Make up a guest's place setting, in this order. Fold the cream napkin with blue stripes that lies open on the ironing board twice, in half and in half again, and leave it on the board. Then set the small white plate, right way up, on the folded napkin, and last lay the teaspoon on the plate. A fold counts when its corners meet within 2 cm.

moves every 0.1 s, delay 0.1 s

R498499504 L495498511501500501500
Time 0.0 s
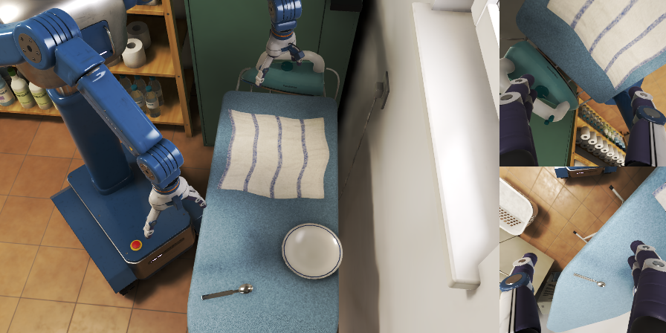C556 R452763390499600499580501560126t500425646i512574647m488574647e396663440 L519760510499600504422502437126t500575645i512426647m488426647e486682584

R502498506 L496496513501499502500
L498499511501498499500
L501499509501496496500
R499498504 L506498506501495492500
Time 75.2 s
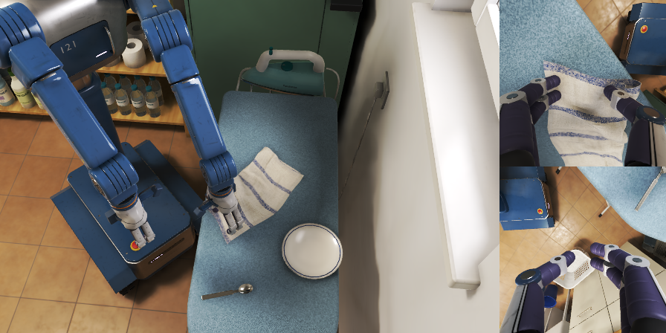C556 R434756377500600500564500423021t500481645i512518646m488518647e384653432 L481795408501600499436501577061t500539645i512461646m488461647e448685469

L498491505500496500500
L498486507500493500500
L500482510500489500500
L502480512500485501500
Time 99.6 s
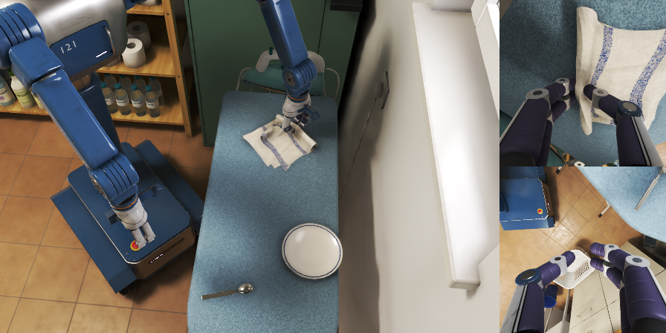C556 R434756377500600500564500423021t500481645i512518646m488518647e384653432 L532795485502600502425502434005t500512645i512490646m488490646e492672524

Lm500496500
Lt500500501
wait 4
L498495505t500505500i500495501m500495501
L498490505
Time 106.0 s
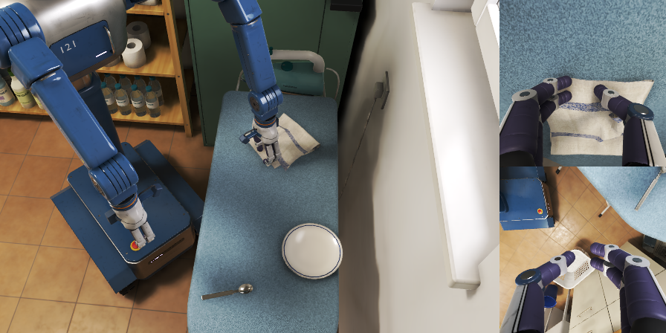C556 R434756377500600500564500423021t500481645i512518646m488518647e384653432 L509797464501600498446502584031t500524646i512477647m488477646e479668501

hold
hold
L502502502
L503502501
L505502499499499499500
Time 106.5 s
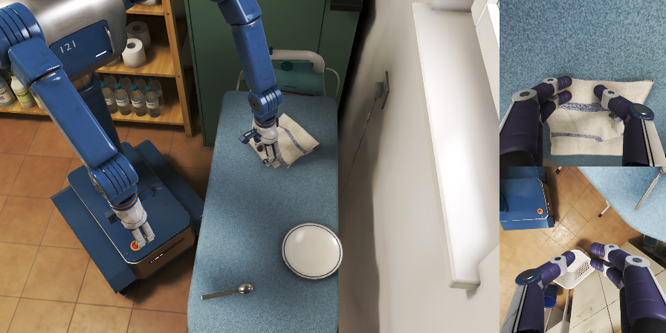C556 R434756377500600500564500423021t500481645i512518646m488518647e384653432 L509798464501600498446502584031t500525646i512477647m488477646e479669500

L506502498499498499500t500499500
L506502498
L506502499500498499500t500496499
L505502499t500497499i500501500
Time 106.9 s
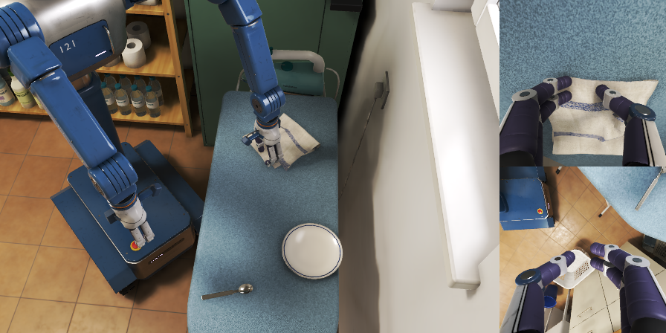C556 R434756377500600500564500423021t500481645i512518646m488518647e384653432 L511797462501600498445502583033t500527646i512477647m488477646e480669500

L504502499t500493498i500505499m500504499
Lt500490497i500508498m500507498
L501501502t500486496i500510497m500509498
L500495502t500490498i500507498
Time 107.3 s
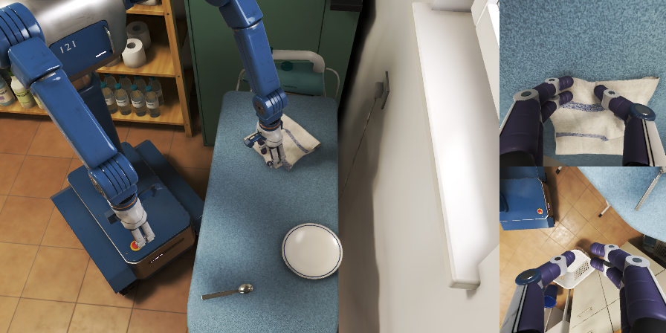C556 R434756377500600500564500423021t500481645i512518646m488518647e384653432 L512798461501600498444502583022t500521644i512482646m488481645e480670499

L500489503t500497500i500503500m500503500
hold
L499495504t500510503i500490502m500491502
L499498503
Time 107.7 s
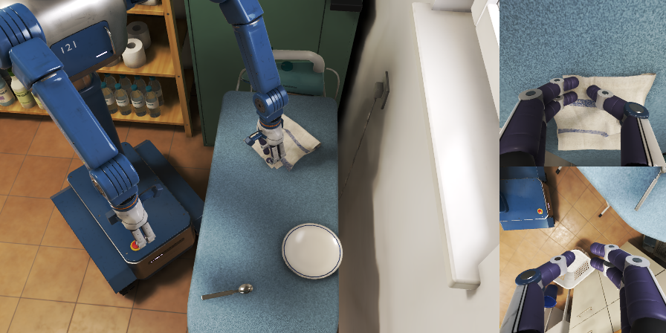C556 R434756377500600500564500423021t500481645i512518646m488518647e384653432 L513795461502600498444503583012t500515643i512486645m488485645e479668500

Lt500508502
hold
hold
L499496503t500512500i500488500m500488500
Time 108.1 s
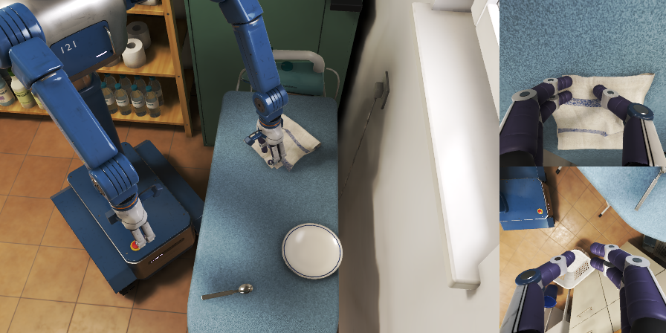C556 R434756377500600500564500423021t500481645i512518646m488518647e384653432 L513795461502600498444503583029t500524645i512478646m488477646e479668500

L500493503t500520500i500480500m500480500
L502488503500499500500
L505485504
L508482504500498500500i500495500
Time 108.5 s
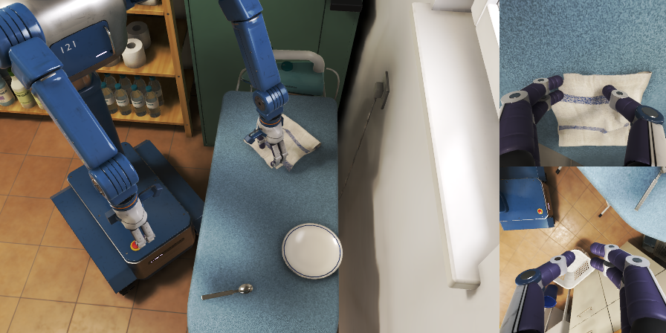C556 R434756377500600500564500423021t500481645i512518646m488518647e384653432 L513792461501600498443503582064t500541645i512460646m488460647e479665502

L510481503501497500500
L511483503501497500500
L511487504501498500500
L510490503501498500500
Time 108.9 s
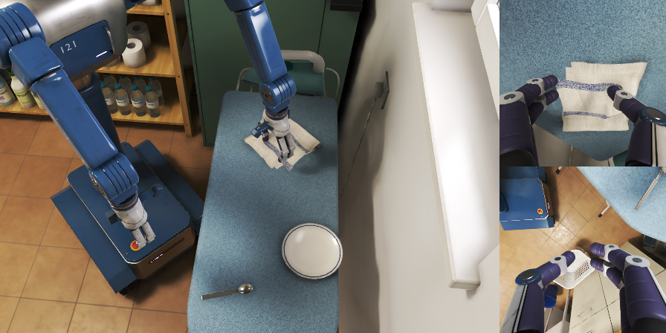C556 R434756377500600500564500423021t500481645i512518646m488518647e384653432 L517786461501600498441502581069t500544645i512457646m488458646e479663505

L506494503
L502496503
hold
hold
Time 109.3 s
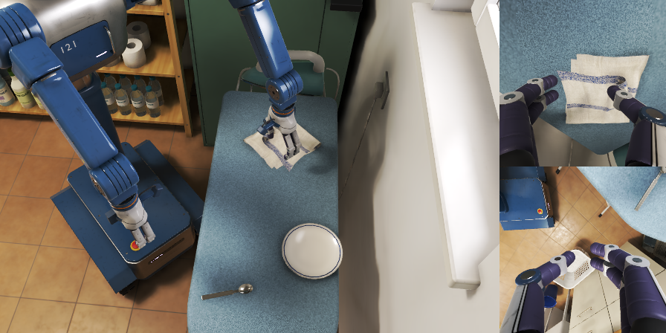C556 R434756377500600500564500423021t500481645i512518646m488518647e384653432 L520783461501600499440501580069t500544645i512457646m488457646e480663506

hold
L500502504500499499500
L500504504
L500508505500498500500
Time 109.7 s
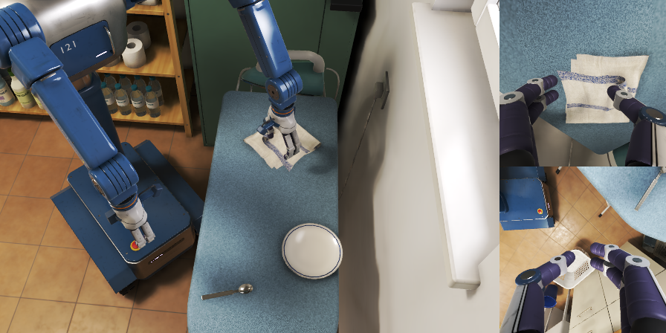C556 R434756377500600500564500423021t500481645i512518646m488518647e384653432 L520784462501600499439502579069t500544645i512457646m488457646e480663506

L500511505500497500500
L500514506501496500500
L500516506501496500500
L500515506500497499500
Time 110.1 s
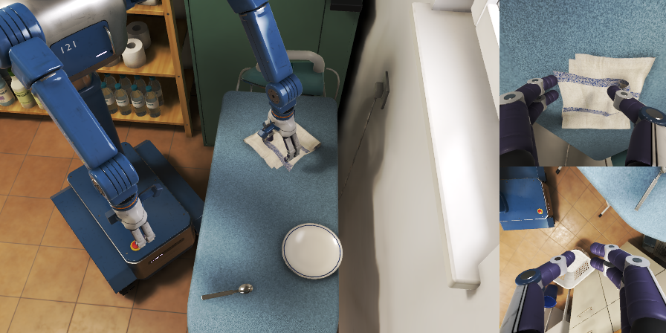C556 R434756377500600500564500423021t500481645i512518646m488518647e384653432 L520788462501600499436501577069t500544645i512457646m488457646e481666505

L500512506500497499500
L500509506
L500505504500499500500
L499501503500499500500
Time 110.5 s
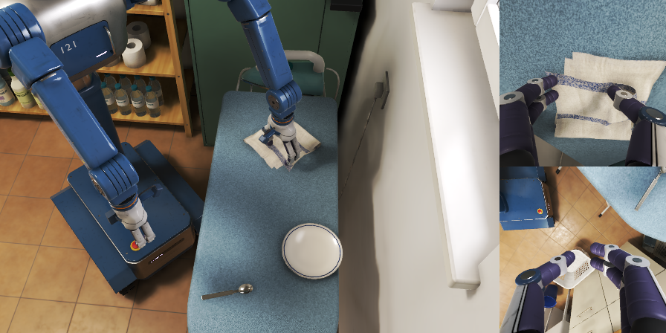C556 R434756377500600500564500423021t500481645i512518646m488518647e384653432 L521794464501600499433501575069t500544645i512457646m488457646e483671504

hold
hold
hold
L500503504
L500506504
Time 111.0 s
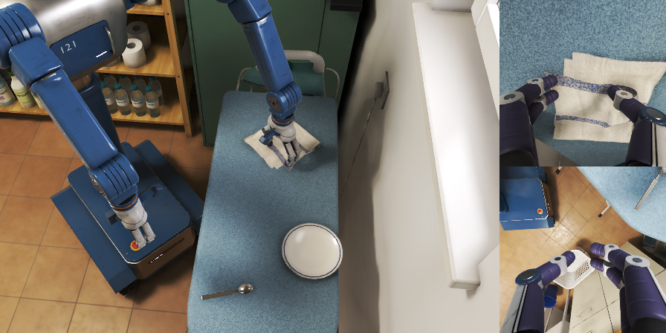C556 R434756377500600500564500423021t500481645i512518646m488518647e384653432 L521795463500600499433501574069t500544645i512457646m488457646e483671504

L500507504
L500504503
hold
L499501503
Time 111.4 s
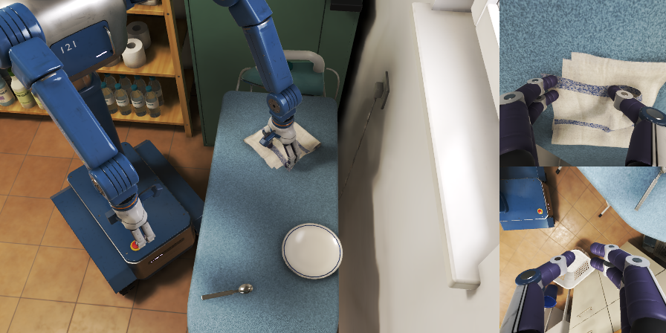C556 R434756377500600500564500423021t500481645i512518646m488518647e384653432 L521798464500600499433501574070t500544645i512457646m488458646e483673503

L497501503
L494501504
L491501504
L489501504t500501501
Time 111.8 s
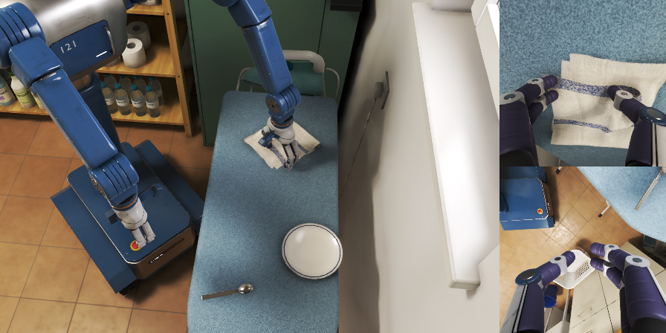C556 R434756377500600500564500423021t500481645i512518646m488518647e384653432 L520798464500600499433501574069t500543645i512457646m488457646e483672502

L488501504t500502501m500500501
L489501504
L492501504
L496502504t500503500
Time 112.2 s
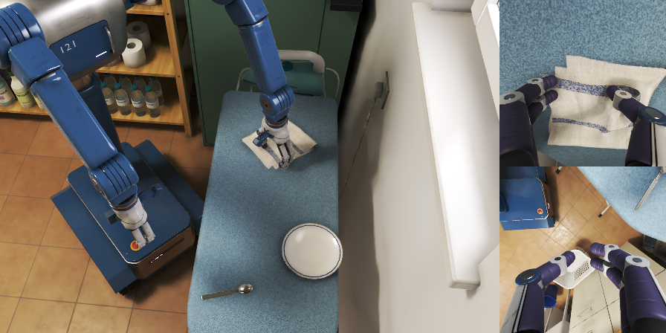C556 R434756377500600500564500423021t500481645i512518646m488518647e384653432 L516798464501600499433501574069t500542646i512457646m488456647e482671502

Lt500504500
Lm500501500
hold
Lt500504500
hold
Lt500504501m500501500
Lt500504501
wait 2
L498501504503500502500t500505500
L499499503505500504500
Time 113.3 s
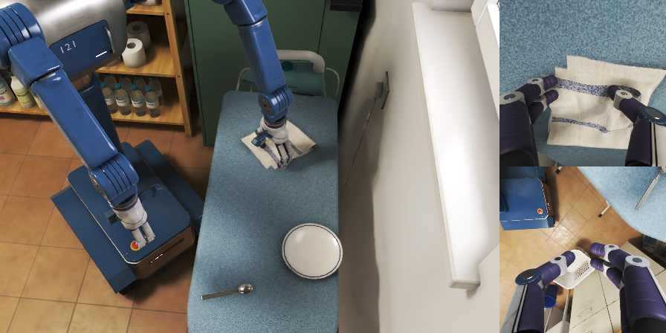C556 R434756377500600500564500423021t500481645i512518646m488518647e384653432 L515797464500600500433500574070t500544646i512457646m488457647e482671501

L499499503504499503500t500503500
L498500503502499502500t500495500i500505500m500505500
L496501503t500485498i500511499m500511499
L494501504t500477497i500517498m500517498
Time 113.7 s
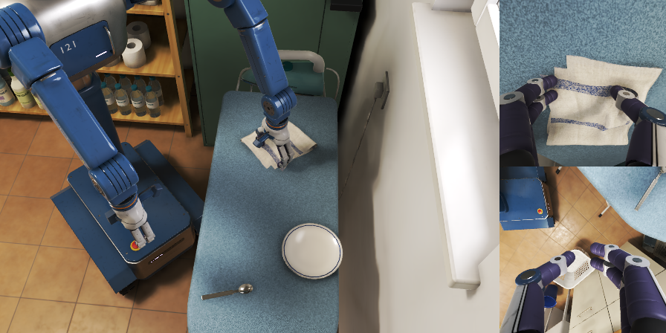C556 R434756377500600500564500423021t500481645i512518646m488518647e384653432 L515797464496600504433495574071t500545646i512459646m488457646e481672500

L491500504m500516498
L490500504t500509501i500491501m500493501
L491499503m500486502
L492499503m500482502
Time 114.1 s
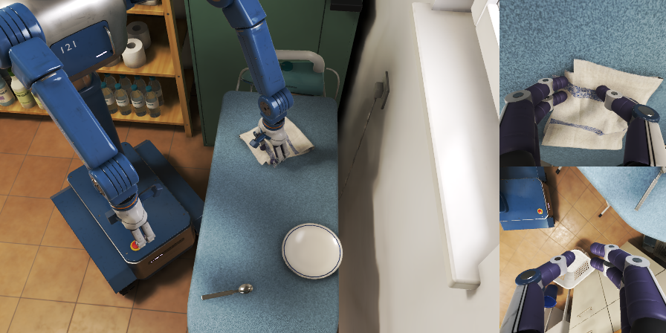C556 R434756377500600500564500423021t500481645i512518646m488518647e384653432 L512797464496600504433494574042t500529644i512471645m488469645e480671500

L495500503i500491500m500486501
L498501503m500489500
Li500499500
hold
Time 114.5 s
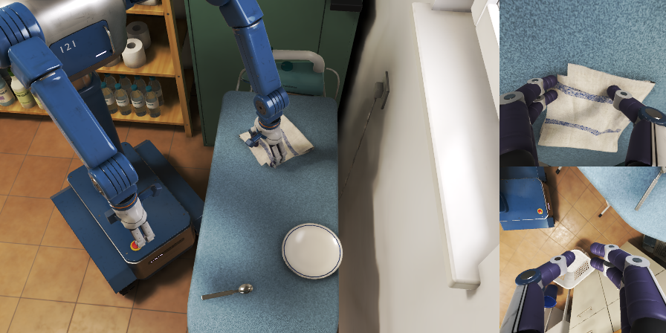C556 R434756377500600500564500423021t500481645i512518646m488518647e384653432 L510797464496600504433495574071t500544646i512456646m488455647e480670499

Lm500496500
Lm500497500
L500500503m500499500
L500497503
L500494503i500501500m500500501
L500492502m500503500
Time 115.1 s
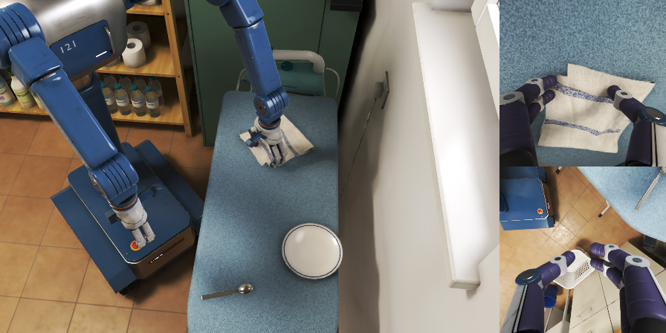C556 R434756377500600500564500423021t500481645i512518646m488518647e384653432 L510797464496600504433494574073t500544646i512457647m488452646e479669500

L500490503m500505500
L501487503500498499500
L503484503499496498500
L505480503499494498500
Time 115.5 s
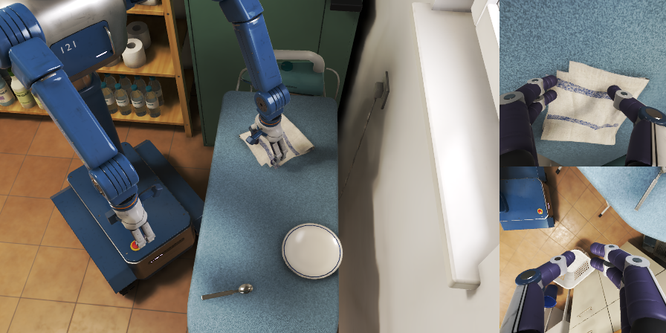C556 R434756377500600500564500423021t500481645i512518646m488518647e384653432 L510793464496600504432495573071t500544646i512457647m488456647e479667501

L507478504499493498500
L507480504498493498500
L506483504498493498500
L505488503499494498500
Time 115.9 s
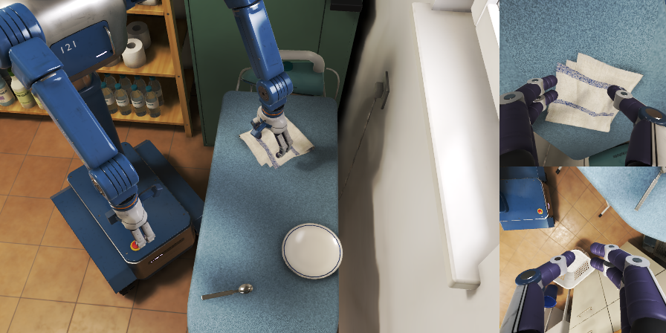C556 R434756377500600500564500423021t500481645i512518646m488518647e384653432 L513785464499600501426498567070t500544646i512457647m488456647e479661506

L503491503
L501495503500498499500
L500498503
hold
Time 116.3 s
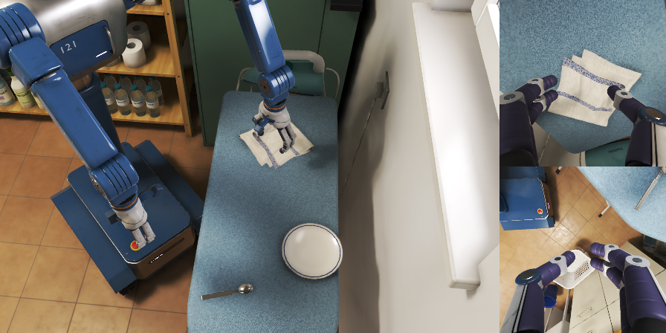C556 R434756377500600500564500423021t500481645i512518646m488518647e384653432 L515781464500600499422501562070t500544646i512457647m488456647e478659508

hold
L499501502502499499500t500495500i500505500m500505500
L498505501503498498500
L496509499504496496500i500505500m500505500
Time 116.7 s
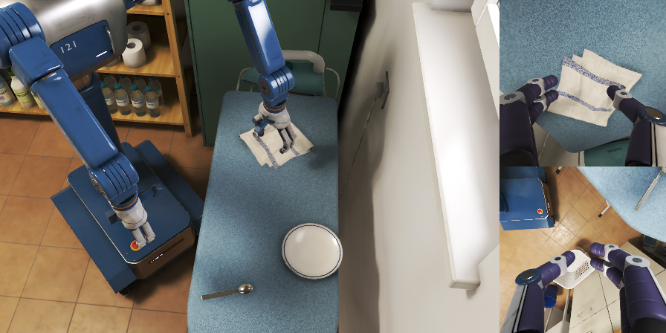C556 R434756377500600500564500423021t500481645i512518646m488518647e384653432 L515782464501600502421500561064t500541646i512460647m488459647e478660506

L494512497505494494500t500495500i500505500m500505500
L493516496507492493500t500495500i500505500m500505500
L493519495508491492500t500499500i500501500m500501500
L493518494508492492500t500491498i500507499m500507499
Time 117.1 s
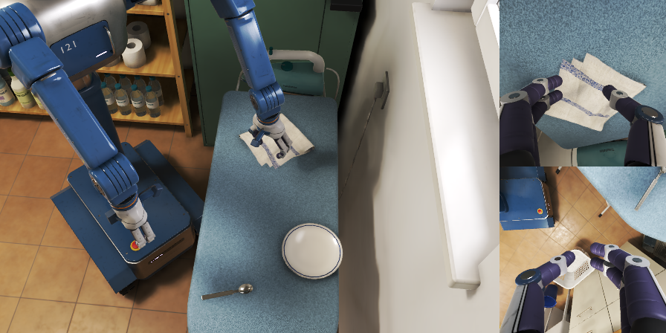C556 R434756377500600500564500423021t500481645i512518646m488518647e384653432 L513789461510599512415502552055t500536646i512465647m488464647e473665495

L494515495506493493500t500499500i500501500m500501500
L496510498504495495500t500491498i500507499m500507499
L497506500503497497500t500503501i500499501m500500501
Li500499500
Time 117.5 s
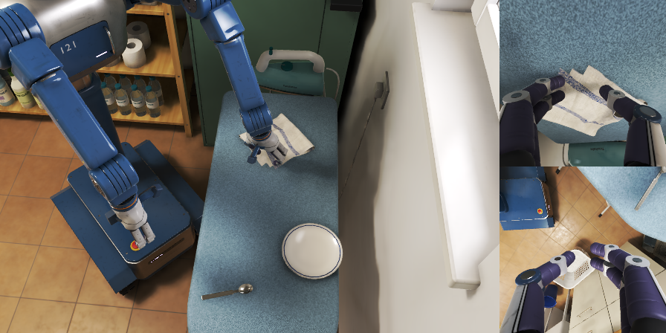C556 R434756377500600500564500423021t500481645i512518646m488518647e384653432 L511795459516597521411505545045t500530645i512469646m488469646e469670487

hold
Lt500502500m500499500
L499499502i500499500
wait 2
L499503503499499499500
L499507503499498498500
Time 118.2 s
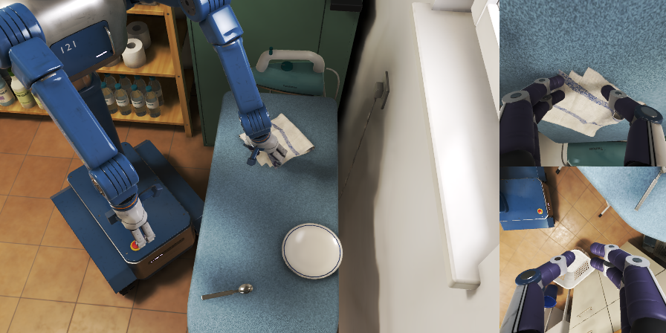C556 R434756377500600500564500423021t500481645i512518646m488518647e384653432 L511795459516597521411505545051t500535645i512467646m488467647e469671487

L499507502
L499505502500499499500
L499504502
hold
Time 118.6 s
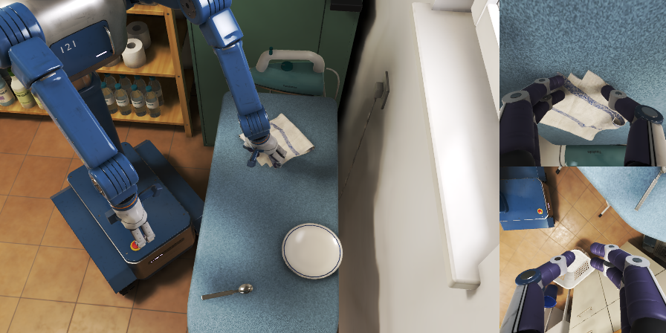C556 R434756377500600500564500423021t500481645i512518646m488518647e384653432 L511797460517596521410506543051t500534645i512467646m488467647e469672486

Lt500501501
hold
Lt500496501i500505500m500505500
L500503501499501499500
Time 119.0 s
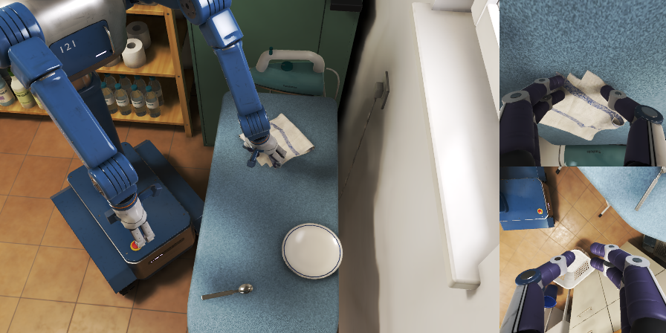C556 R434756377500600500564500423021t500481645i512518646m488518647e384653432 L511797460516596521410506543050t500534645i512467646m488467647e469673486

L500503500
L501504500499502498500t500495500i500505500m500505500
L501504499498503498500
L501504499498503498500
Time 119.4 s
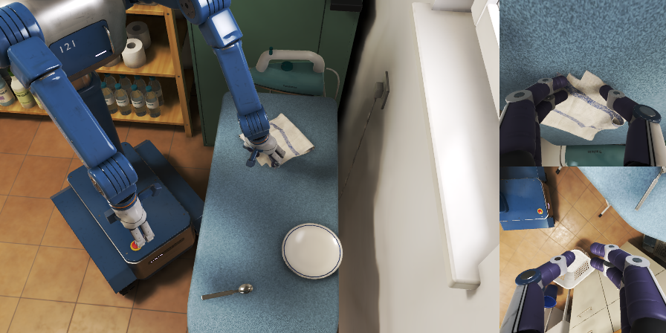C556 R433756377500600500564500423021t500481645i512518646m488518647e384653432 L510797460517596521411506545044t500532645i512471646m488472647e469672486

L501504500499502498500t500495500
L501504500499502498500
hold
L501504500499500498500t500494499i500504499m500505499
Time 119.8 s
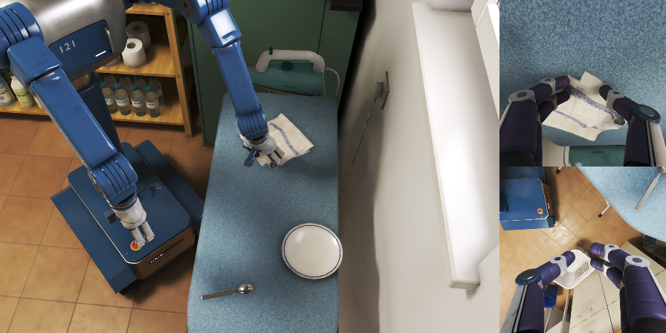C556 R433756377500600500564500423021t500481645i512518646m488518647e384653432 L510797459518596519413507549041t500532645i512474646m488474647e468672486

Lt500482495i500513497m500514496
Lt500472490i500521493m500522492
Lt500474490i500520493m500520493
Lt500484495i500514496m500514496
